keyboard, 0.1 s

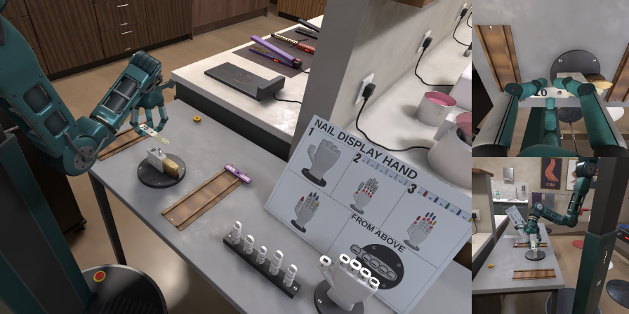R -219 582 783, 0 100 0, 32 0 -95, 22, tips 0 -15 154, 13 8 153, -24 14 154. Base. Camera 701, 5 66 75, 100 -8 0

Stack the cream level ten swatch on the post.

> d9 s13 x15
